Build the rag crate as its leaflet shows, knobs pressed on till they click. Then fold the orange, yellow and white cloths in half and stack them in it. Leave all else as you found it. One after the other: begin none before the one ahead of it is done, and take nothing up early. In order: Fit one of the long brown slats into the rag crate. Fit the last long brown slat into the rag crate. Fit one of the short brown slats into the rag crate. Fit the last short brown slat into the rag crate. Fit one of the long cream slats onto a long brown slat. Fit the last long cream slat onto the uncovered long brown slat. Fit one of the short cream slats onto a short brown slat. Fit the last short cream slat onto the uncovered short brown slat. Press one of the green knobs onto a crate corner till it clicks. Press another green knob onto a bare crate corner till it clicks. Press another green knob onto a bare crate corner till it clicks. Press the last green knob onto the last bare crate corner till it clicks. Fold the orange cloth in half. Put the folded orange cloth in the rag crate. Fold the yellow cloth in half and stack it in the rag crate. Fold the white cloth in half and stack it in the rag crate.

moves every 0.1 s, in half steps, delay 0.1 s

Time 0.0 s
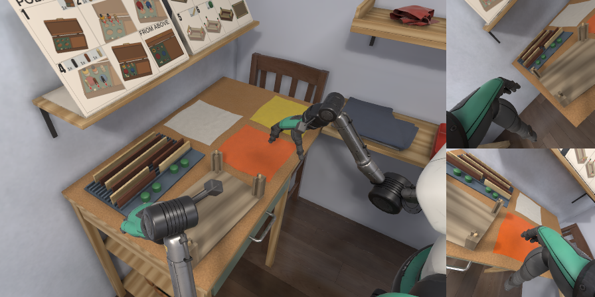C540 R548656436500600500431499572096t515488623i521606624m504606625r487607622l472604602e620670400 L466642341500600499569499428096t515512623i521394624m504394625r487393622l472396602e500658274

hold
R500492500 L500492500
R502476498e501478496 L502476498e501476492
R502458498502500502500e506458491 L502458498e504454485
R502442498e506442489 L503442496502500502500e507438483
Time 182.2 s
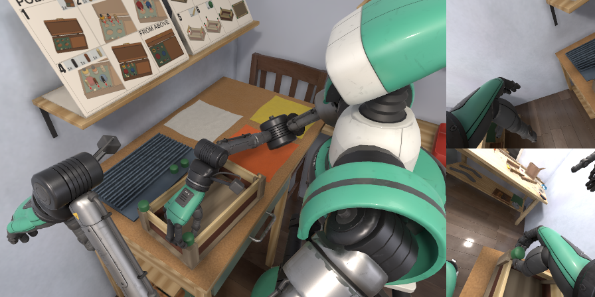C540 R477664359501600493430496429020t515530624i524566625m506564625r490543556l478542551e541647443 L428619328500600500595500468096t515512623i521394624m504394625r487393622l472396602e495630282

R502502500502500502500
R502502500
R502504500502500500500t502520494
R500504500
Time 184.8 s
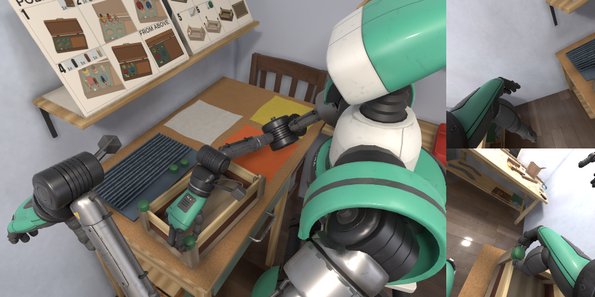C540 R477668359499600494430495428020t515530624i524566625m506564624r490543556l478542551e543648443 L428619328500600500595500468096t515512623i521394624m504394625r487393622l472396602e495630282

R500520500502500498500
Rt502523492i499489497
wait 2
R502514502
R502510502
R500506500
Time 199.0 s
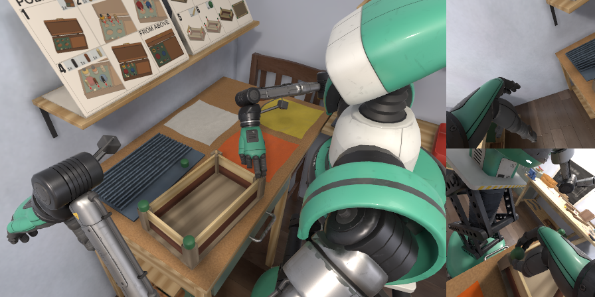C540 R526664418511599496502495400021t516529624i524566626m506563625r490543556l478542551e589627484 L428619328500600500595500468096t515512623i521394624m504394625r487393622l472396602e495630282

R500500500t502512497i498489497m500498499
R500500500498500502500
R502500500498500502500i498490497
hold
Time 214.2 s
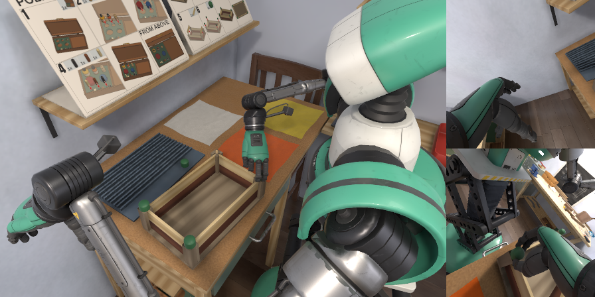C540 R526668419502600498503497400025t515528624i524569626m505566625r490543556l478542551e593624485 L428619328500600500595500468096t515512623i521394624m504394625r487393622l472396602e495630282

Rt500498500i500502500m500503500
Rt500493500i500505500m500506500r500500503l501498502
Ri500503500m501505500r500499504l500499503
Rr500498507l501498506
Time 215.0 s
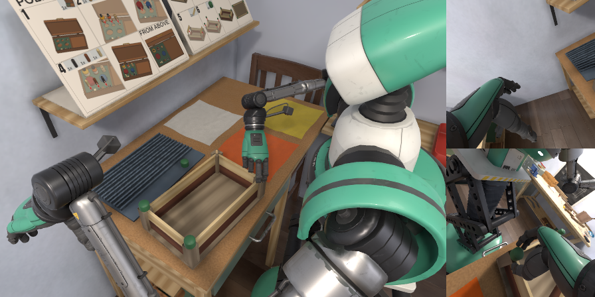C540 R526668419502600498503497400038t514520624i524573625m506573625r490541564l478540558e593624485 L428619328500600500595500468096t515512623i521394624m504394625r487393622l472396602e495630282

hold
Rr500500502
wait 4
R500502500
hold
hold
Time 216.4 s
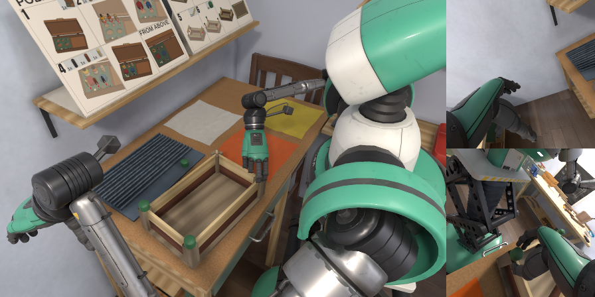C540 R526666419502600498503498400038t514520624i524573625m506573625r490541566l479540559e592623485 L428619328500600500595500468096t515512623i521394624m504394625r487393622l472396602e495630282

R498466502
R491466505500502500500
R476476510500512500500
R461490518502520500500
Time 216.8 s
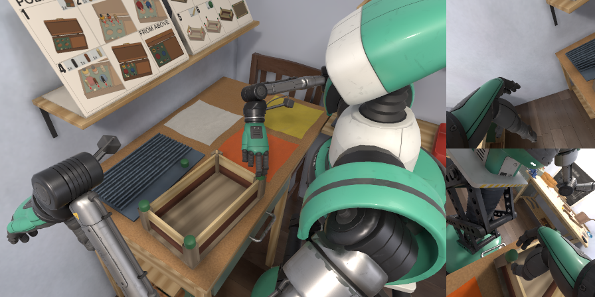C540 R525660419502600498502498400038t514520624i524573625m506573625r490541566l479540559e591622486 L428619328500600500595500468096t515512623i521394624m504394625r487393622l472396602e495630282

R450498524502526500500
R443500527502528500500
R437502528502530502500
R435504528502532502500
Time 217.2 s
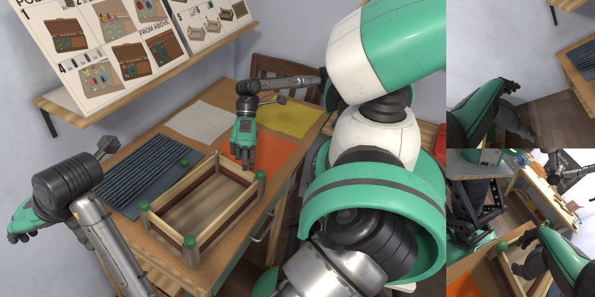C540 R514659424502600498483499401038t514520624i524573625m506573625r490541566l479540559e587625485 L428619328500600500595500468096t515512623i521394624m504394625r487393622l472396602e495630282

R432502530502532502500
R432502530502532502500
R434502532502532502500
R434504530502532500500
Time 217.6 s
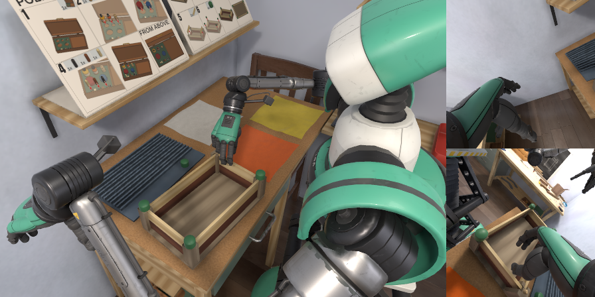C540 R500660430501600499461499408038t514520624i524573625m506573625r490541566l479540559e582628483 L428619328500600500595500468096t515512623i521394624m504394625r487393622l472396602e495630282

R434502530502532500500
R434506532504532503500
R436514534504530503500
R438526535502526502500
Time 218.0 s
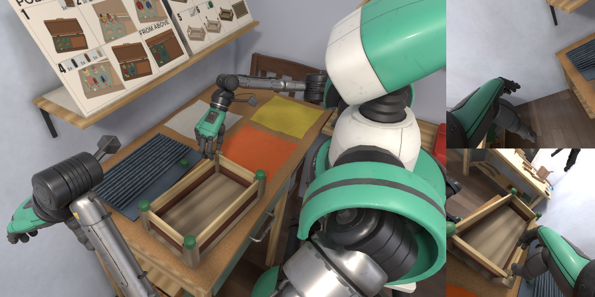C540 R487661437500600500442500419038t514520624i524573625m506573625r490541566l479540559e576630481 L428619328500600500595500468096t515512623i521394624m504394625r487393622l472396602e495630282

R439538537500524502500
R441546537502522502500
R446548536502520500500
R450546535502518500500
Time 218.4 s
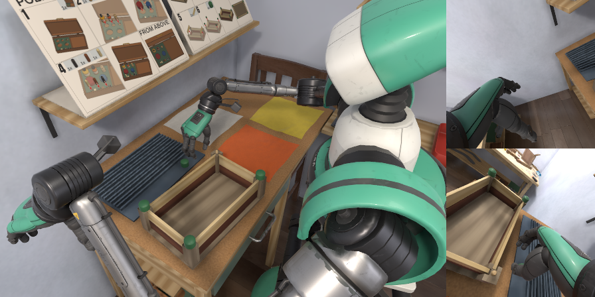C540 R474669444500600500429500430038t514520624i524573625m506573625r490541566l479540559e570634478 L428619328500600500595500468096t515512623i521394624m504394625r487393622l472396602e495630282

R456540534500514502500
R463536531502512502500
R470532526502510502500
R475528518
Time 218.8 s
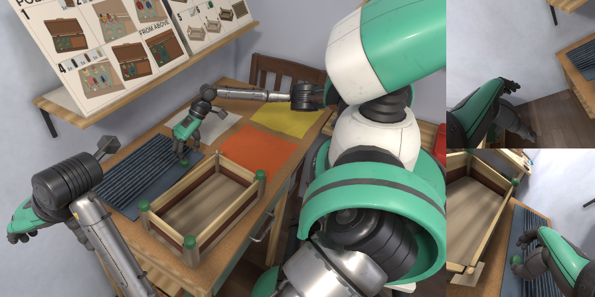C540 R465676451500600500422500437038t514520624i524573625m506573625r490541566l479540559e565636475 L428619328500600500595500468096t515512623i521394624m504394625r487393622l472396602e495630282

R484526514
R493522507500502500500
R497518504
R500512502
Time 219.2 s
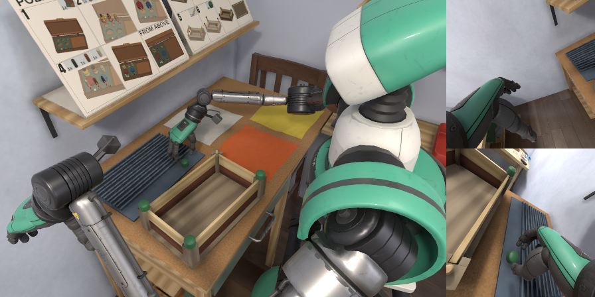C540 R462682454500600500421500439038t514520624i524573625m506573625r490541566l479540559e563637473 L428619328500600500595500468096t515512623i521394624m504394625r487393622l472396602e495630282

hold
hold
hold
R500502500t501501500i500499500m500499500
R500508500t501505500i499497500m500498500r500500499
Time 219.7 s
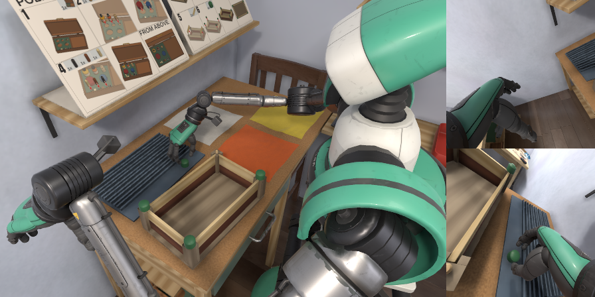C540 R462683454500600500421500439038t514520624i524573625m506573625r490541566l479540559e563638473 L428619328500600500595500468096t515512623i521394624m504394625r487393622l472396602e495630282

R500512500t500501500i500499500m500499500r500499500
R500514500t500506499i500497499m500498499r500500499
R498514502t500499500i500501500m500500501r500499500
R498516502
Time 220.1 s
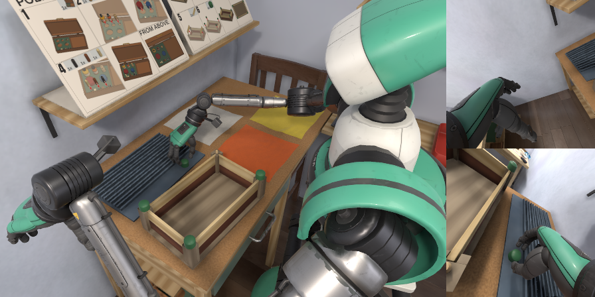C540 R462685454500600500421500439032t515524624i524570625m506571624r490540566l479540559e563638472 L428619328500600500595500468096t515512623i521394624m504394625r487393622l472396602e495630282

R498514500m500501501
R500512500
R500508500r500501500
R502506500
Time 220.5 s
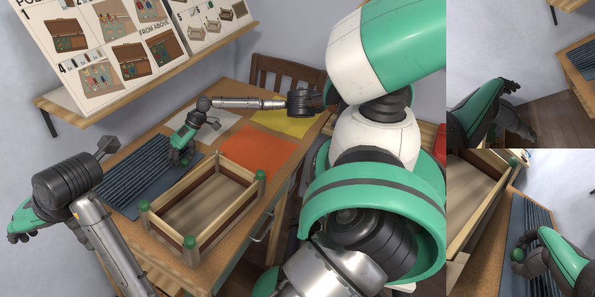C540 R462688454500600500421500439035t515522624i523572625m506572626r490540566l479540559e563639472 L428619328500600500595500468096t515512623i521394624m504394625r487393622l472396602e495630282

hold
R500500500
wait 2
Rt500502500i500497500m500496500
Rt500504500i500495500m500494500
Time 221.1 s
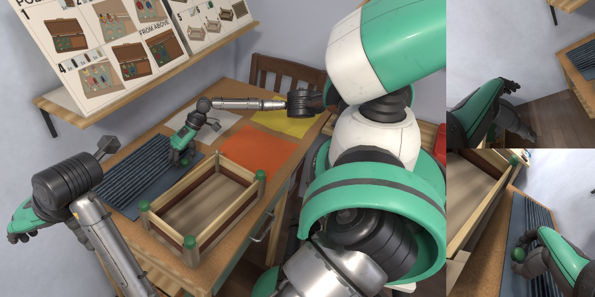C540 R462689454500600500421500439035t515522624i523572625m506572626r490540566l479540559e563639472 L428619328500600500595500468096t515512623i521394624m504394625r487393622l472396602e495630282

Rt500504500i500495500
Rt500504500i500495500m500495499
Rt500503500i500496500
Rt500505499i500497499m500496499
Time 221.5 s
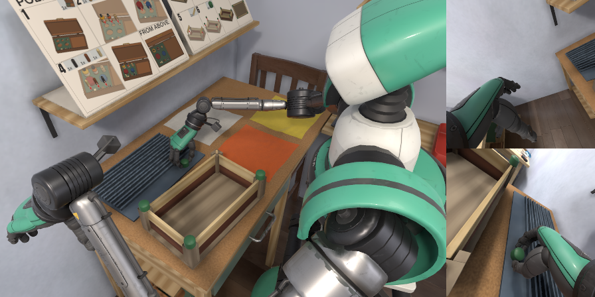C540 R462689454500600500421500439026t515526624i524567626m506566625r490540566l479540559e563639472 L428619328500600500595500468096t515512623i521394624m504394625r487393622l472396602e495630282

Rt502521494i499490497m500490496r500500498l500500498
Rt504534486i498484494m499484493r500500497
Rt504536484i497483494m499483492l501500497
Rt504535485i497482494m499482492r500500497
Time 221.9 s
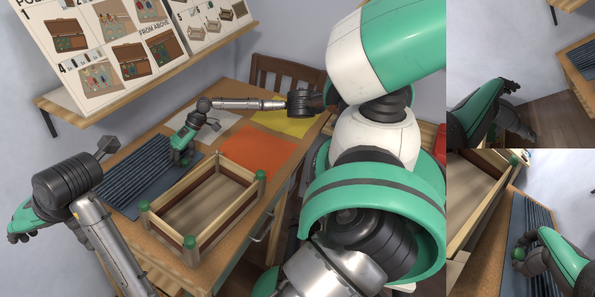C540 R462689454500600500421500439022t515528624i524565625m506564625r490540564l478540558e563639472 L428619328500600500595500468096t515512623i521394624m504394625r487393622l472396602e495630282

Rt503531488i498483495m500483493r500500497l501501498
Rt502523492i499487496m500487495l500501498
Rt501519494i499490497m501490496r500500497l500500498
Rt501515496i498492498m500492497l500500498
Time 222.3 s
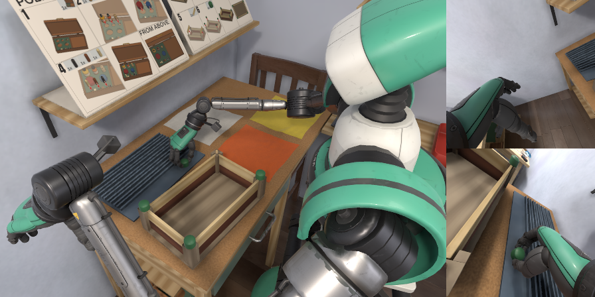C540 R462689454500600500421500439021t516528624i524565625m505564625r490540561l479540555e563639472 L428619328500600500595500468096t515512623i521394624m504394625r487393622l472396602e495630282

Rt500513496i499493498m500493497r500501497l500501498
Rt500511497i499495498m500494498l500501498
R500494500t500510497r500501498l500501498
R500490500t501513497i499494499r499501498
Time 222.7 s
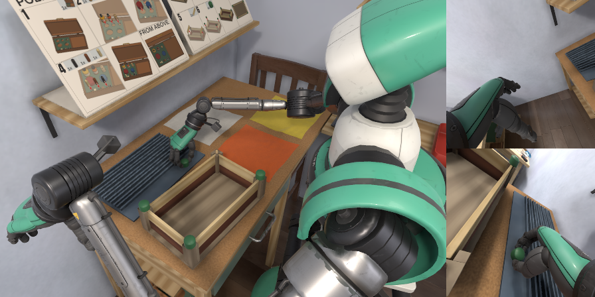C540 R462689454500600500421500439022t515527624i524565625m506564625r490541558l478541552e563639472 L428619328500600500595500468096t515512623i521394624m504394625r487393622l472396602e495630282

R500482500t501518495i498492498m500491497
R502476500t502521493i498490497m500490496r499501499
R502468500t502520494r500501499
R502464500t501519494i499492497
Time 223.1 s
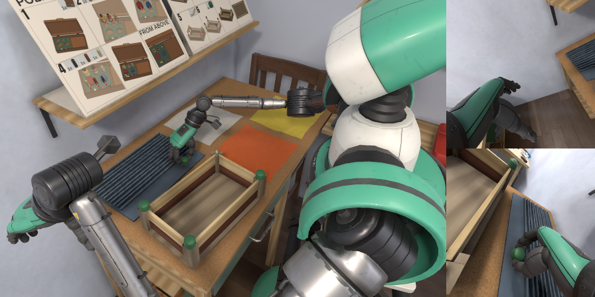C540 R462685454500600500421500439021t515528624i523564625m507564625r490542556l478542551e563638473 L428619328500600500595500468096t515512623i521394624m504394625r487393622l472396602e495630282

R509460497t501518495i499492498m499490496
R517458495500498500500
R530458491500496500500
R540458488500494500500t501517495i499493498m500491496
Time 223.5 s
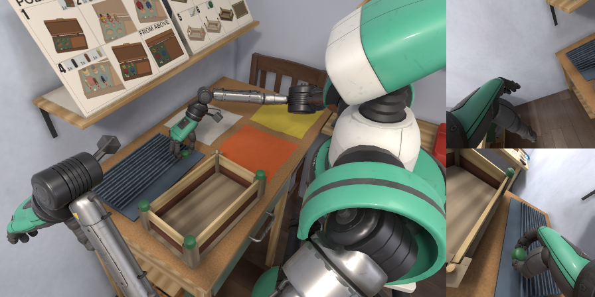C540 R464677453499600501421500438021t515528624i524564625m506564625r490543556l478542551e566636475 L428619328500600500595500468096t515512623i521394624m504394625r487393622l472396602e495630282

R547458487500494500500t501516496m500491497e538478526
R549458488500494500500t501518495
R549462488498492500500t501519494i499492497m499490496
R550464490498492500500t501521493i499491497m499489495
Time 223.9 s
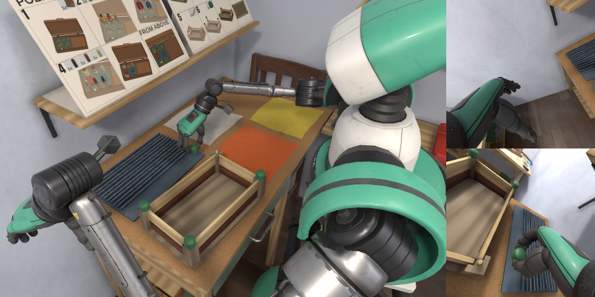C540 R474669451498600501424500435021t515528624i524564625m506564626r490543556l478542551e574631480 L428619328500600500595500468096t515512623i521394624m504394625r487393622l472396602e495630282

R552466490498490498500t501520494
R550468490500490498500
R546474489500492498500
R542482491500494498500
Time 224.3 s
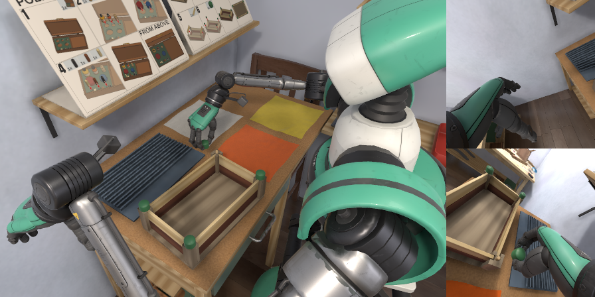C540 R484662449499600501428500430021t515528624i524564625m506564625r490543556l478542551e582627484 L428619328500600500595500468096t515512623i521394624m504394625r487393622l472396602e495630282

R535494494t501518494i498493498m500490496r500501500
R529504495498498500500t501516495i498494498m500491497
R521512495t500514496i499495499m500492497
R511514498
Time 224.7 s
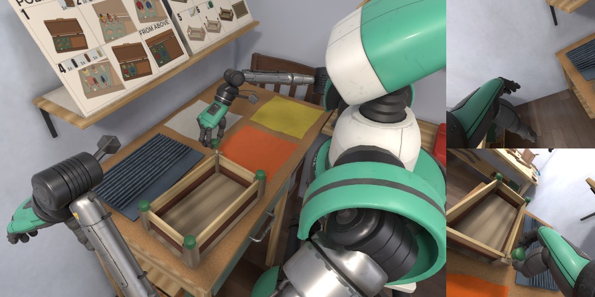C540 R491661447499600501430500429021t516528624i523564625m506564625r490543556l478542551e587624485 L428619328500600500595500468096t515512623i521394624m504394625r487393622l472396602e495630282

R504512499t500515496i499494499
R500508500
R500504500
Rt500514496i499494498
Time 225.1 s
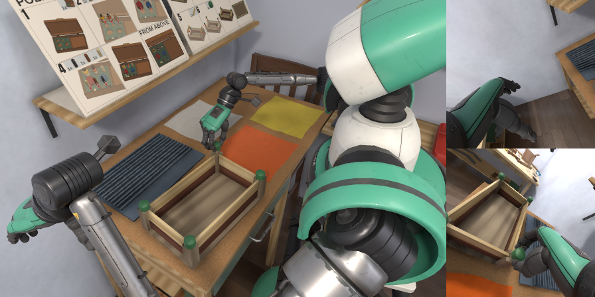C540 R492664447499600500430500429021t515528624i523564625m506564625r490543556l478542551e588624485 L428619328500600500595500468096t515512623i521394624m504394625r487393622l472396602e495630282

hold
Rt500512496i499495498m500493497
R500500500
Rt500514496m500492497
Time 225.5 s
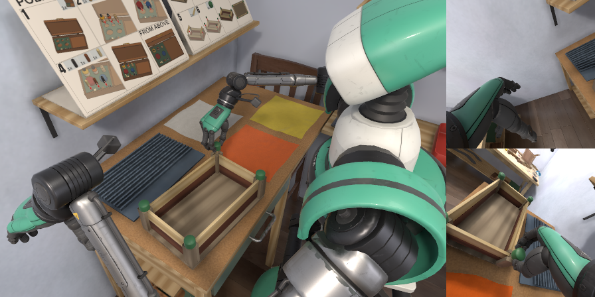C540 R492664447499600500430500429022t515528624i523564625m506564625r490543556l478542551e588624485 L428619328500600500595500468096t515512623i521394624m504394625r487393622l472396602e495630282

Rt501519495i499493498m500490496
R500500500500500502500t502522493i499491497m500488495
R502500500t502523493i499490497
R502502500498500502500t501522493i499491497
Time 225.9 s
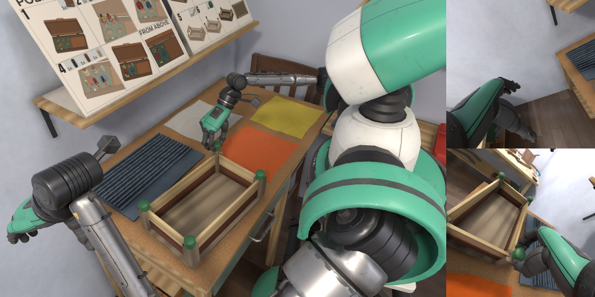C540 R492664447498600500430499429021t515528624i524564625m506564625r490543556l478542551e588624485 L428619328500600500595500468096t515512623i521394624m504394625r487393622l472396602e495630282

R502502498498500502500t501521494m500489496
R500502500498500502500t501519494i499492498
R500500500498500502500t501518494i499493498m500490496
R500500500498500502500t501517495
